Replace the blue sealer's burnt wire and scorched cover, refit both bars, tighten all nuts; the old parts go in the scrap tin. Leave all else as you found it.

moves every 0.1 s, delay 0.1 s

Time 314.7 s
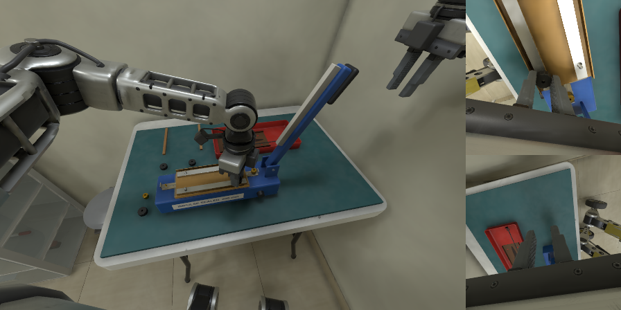C547 R587550342500600500520500402024e604505272 L501603321500600500539500592022e431532316 E509547

L500500500500524500500
L500500500500546500500
L500500500500557500500e500499500
L500500500500559499500
L500500500500559499500
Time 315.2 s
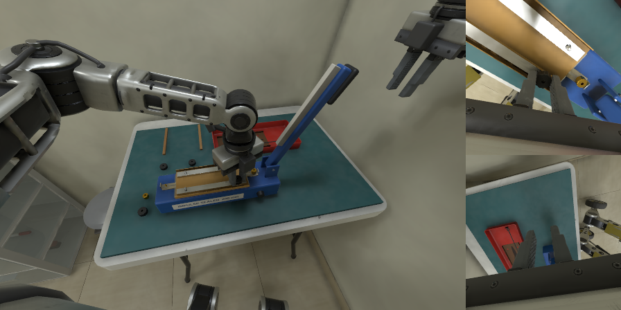C547 R587550342500600500520500402024e604505272 L501603321500600500593500536022e431532316 E509547

L500500500500559500500e501498500
L500500500500559500500
L500500500500559500500
L500500500500559500500e500498500
L500500500500559500500
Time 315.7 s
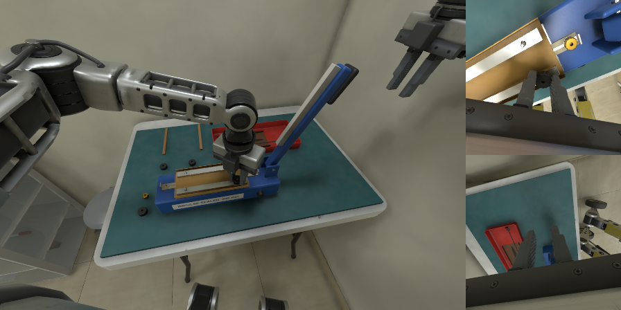C547 R587550342500600500519500402024e604505272 L501603321500600500574500433022e431532316 E509547

L500500500500559500500
L500500500500559500500e501498500
L500500500500559500500
L500500500500559500500
L500500500500559500500
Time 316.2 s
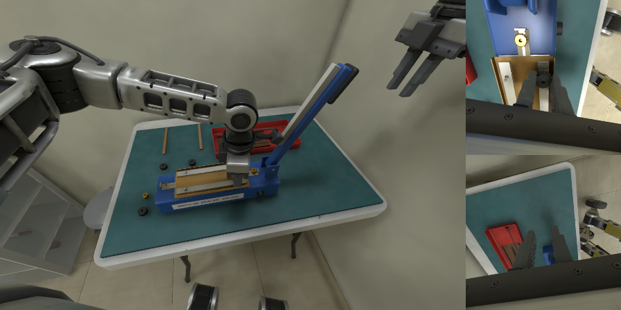C547 R587549342500600500519500402024e604505272 L501603321500600500473500404022e431531316 E509547

L500500500500559500500e501497500
L500500500500559500500
L500500500500559500500
L500500500500559500500
L500500500500559500500e501498500
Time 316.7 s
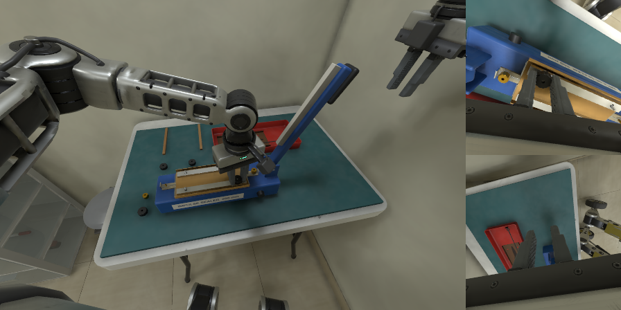C547 R587549342500600500520500402024e604504272 L501603321500600500402500480022e431531316 E509547

L500500500500560500500
L500500500500557500500
L500500500500537500500
hold
hold
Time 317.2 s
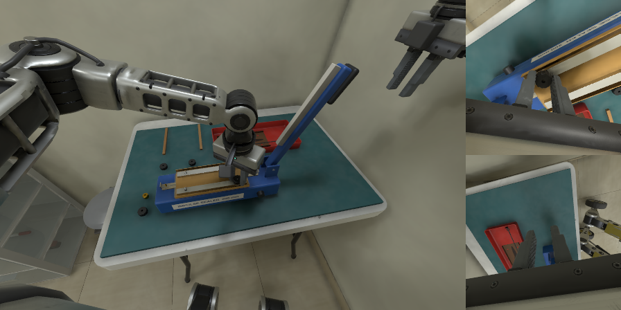C547 R587549342500600500520500402024e604505272 L501603321500600500415500552024e431531316 E509547

hold
L500500500500515500500
L500500500500527500500e501496500
L500500500500520500500
L500500500500508500500
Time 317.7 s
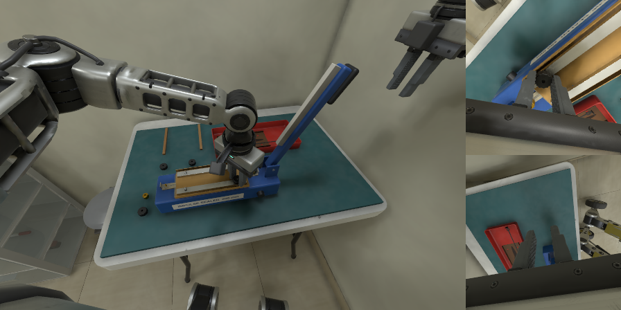C547 R587549342500600500520500402024e604505272 L501603321500600500429500570024e431531316 E509547

hold
hold
L500500500500500500514
hold
hold
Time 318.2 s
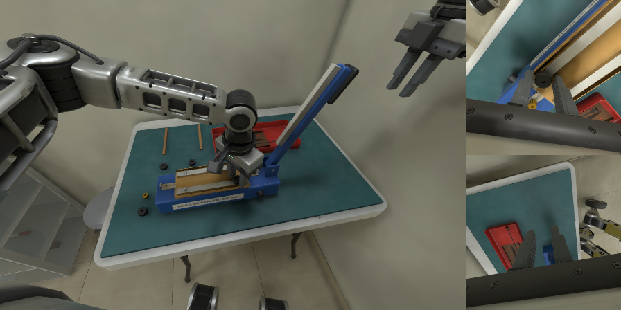C547 R587550342500600500520500402024e604505272 L501603321500600500431500572037e431530316 E509547

hold
L500499500
L500492500
L499485502500497500500
L492485508500484500500
L484489515500469500500
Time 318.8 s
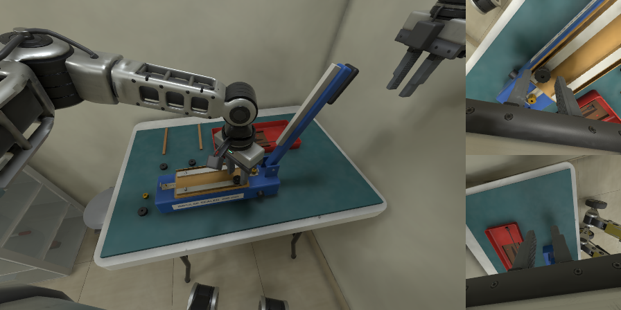C547 R587550342500600500520500402024e604505272 L499598322500600500424500565037e429528315 E509547

L478494521500457500500
L474498525500448500500e481498495
L472500526499445500500e480498494
L472500525500444500500e482498494
L473503524500444500500e483501494
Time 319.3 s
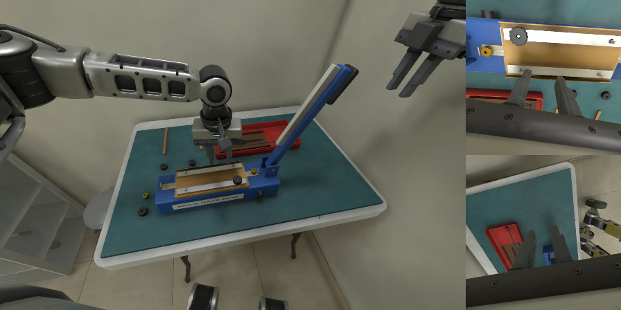C547 R587550342500600500520500402024e604505272 L486597335500600500403500476037e419527312 E509547

L474506523500444500500e486503495
L474513521500445500500e489505496
L474518520500445501500e490506496
L475523519500444501500e492511497
L476526518500445500500e494513498
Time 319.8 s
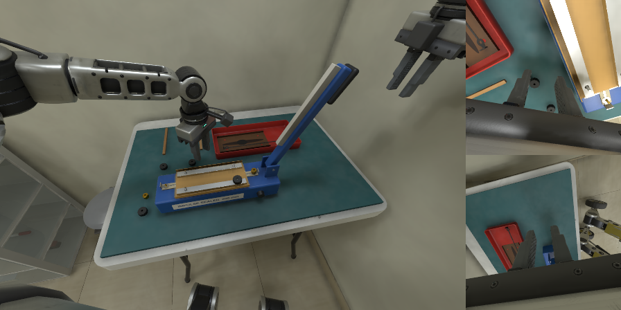C547 R587550342500600500519500402024e604505272 L473603345500600500462499407037e413529310 E509547

L477527516500450500500e494511497
L480525513501456500500
L486519510501466500500
L490513507500477500500
L495507504500487500500
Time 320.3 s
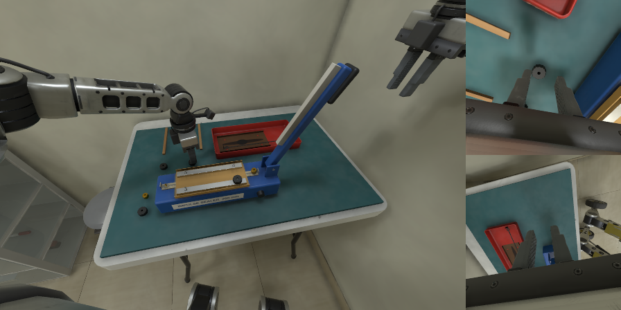C547 R587549342500600500519500402024e604504272 L462616353500600500544500410037e410536309 E509547

L498503501500495500500
L499501500500499500500
L500500500
hold
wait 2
L500507500500500500496
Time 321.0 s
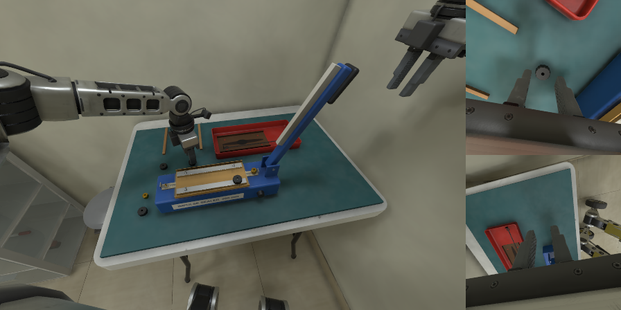C547 R587549342500600500520500402024e604504272 L462617353500600500548500412037e410537309 E509547

L499514500
L499515500
L500512500
L500507500
hold
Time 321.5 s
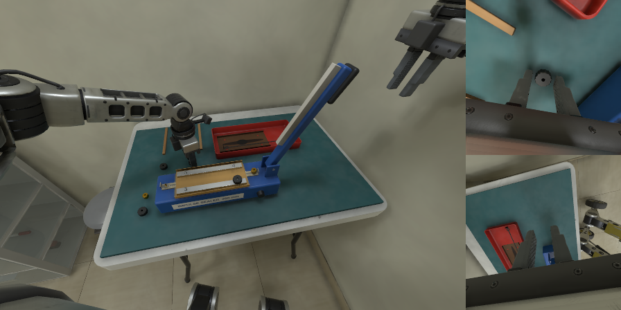C547 R587549342500600500520500402024e604504272 L461623353500600500548500412033e411540309 E509547

hold
hold
L500500500500500500467
hold
hold
hold
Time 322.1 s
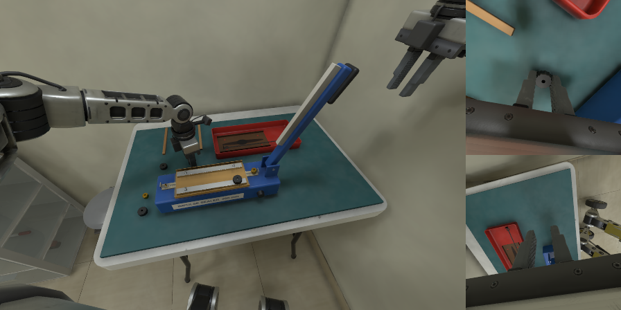C547 R587549342500600500520500402024e604504272 L461623353500600500548500412022e411540309 E509547

L500497500
L500491500
L502481499500496500500
L506471497500490500500e498483500
L512470495500478500500e500481501
L520476491500463500500
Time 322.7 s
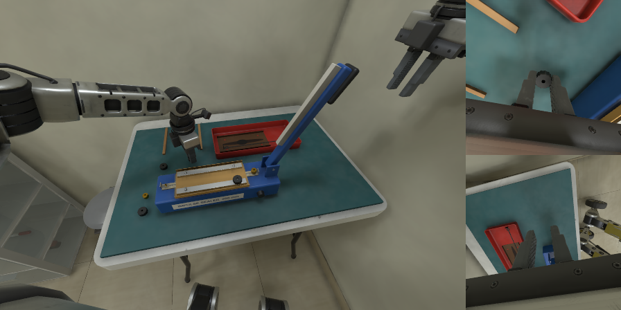C547 R587550342500600500520500402024e604505272 L463614353500600500558500418022e411535309 E509547

L525482488500453500500
L527482488500449500500
L526484487500449500500e515489506
L526485487500449500500
L526485486499449500500
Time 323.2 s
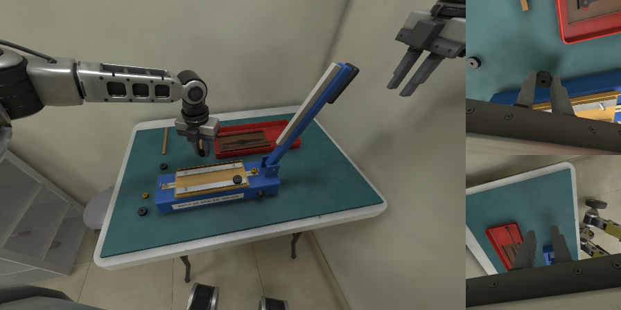C547 R587549342500600500519500402024e604504272 L477603346499600501600501493022e417528312 E509547

L527484486499449499500
L527485486500450500500e518489505
L526485486500450500500e517488504
L524487486500453500500e516489503
L521488488500458500500
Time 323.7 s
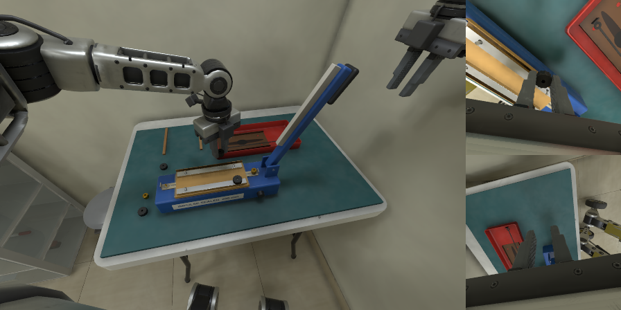C547 R587550342500600500520500402024e604505272 L491595339500600500564500577022e426524314 E509547

L517489490500466500500
L513492493500475500500
L508495496500484500500
L504498498500492500500
hold
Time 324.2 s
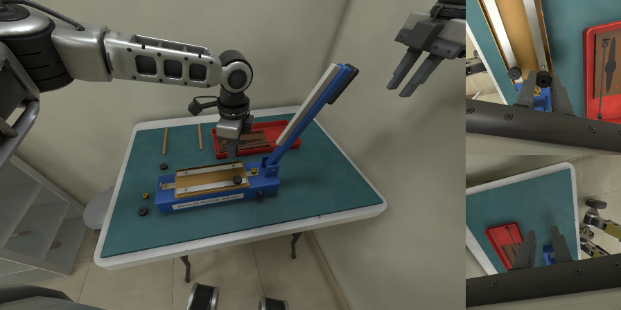C547 R587550342500600500520500402024e604505272 L498591334500600500521500598022e431521315 E509547

L500500500
hold
hold
L500513500
L500526500
L500529500
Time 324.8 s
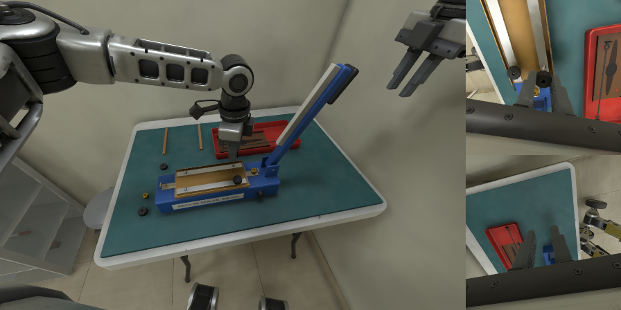C547 R587549342500600500520500402024e604505272 L498596334500600500520501598022e431524315 E509547

L500523500500504499500
L500513500500523499500e502506501
L499504500500544500500
L500501500500554500500
L500501500500556500500e500501500
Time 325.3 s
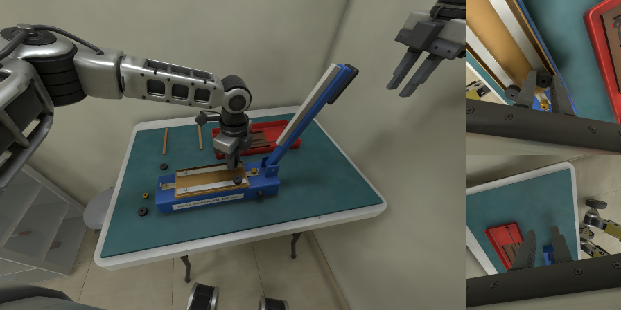C547 R587550342500600500520500402024e604505272 L498603334500600499568500573022e431528316 E509547

L500501500500556500500
L500501500500557500500
L500501500500557500500e500500500
L500501500500556500500
L500501500500556500500
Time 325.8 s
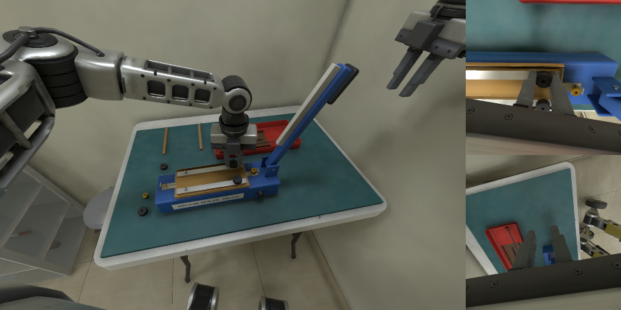C547 R587549342500600500520500402024e604505272 L498603334500600500597500477022e431529316 E509547

L500501500500556500500
L500501500500556500500e500501500
L500501500500557500500
L500501500500557500500
L500501500500556500500e500500500
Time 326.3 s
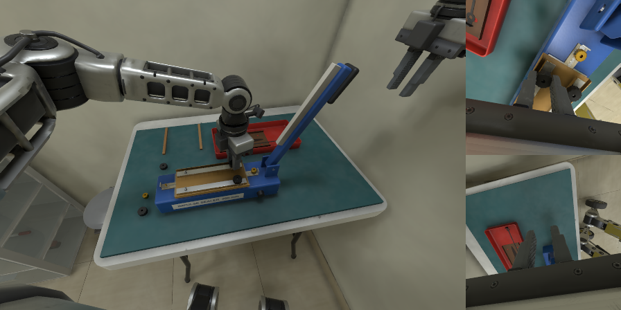C547 R587549342500600500519500402024e604505272 L498602334500600500527500404022e431530316 E509547

L500501500500556500500
L500501500500556500500
L500500500500556500500e499502500
L500500500500557500500
L500500500500557500500e500500500
